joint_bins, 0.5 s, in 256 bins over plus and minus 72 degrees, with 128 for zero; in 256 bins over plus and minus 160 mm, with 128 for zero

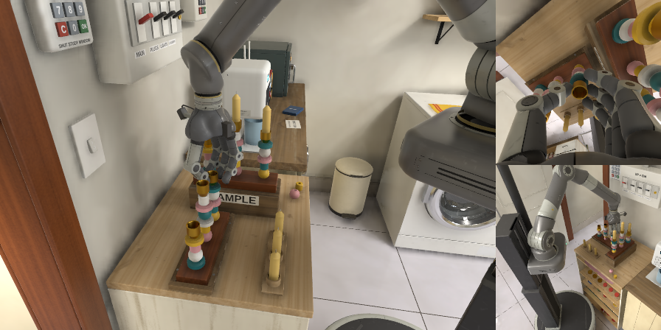R joints -64 47 -34 99 21 54 82, 504 354 171, 0 0 -100, 12 -99 0, 24, tips 0 -22 175, 30 18 177, 0 25 178, -30 19 177. Torso joints 891. Base. Camera -44 728 564, 65 -59 -48, -66 -75 2

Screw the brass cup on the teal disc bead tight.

119 134 114 128 141 135 177 15 128 126 129 128 128 128 128 127 128 128 128 128 128 128 128 128
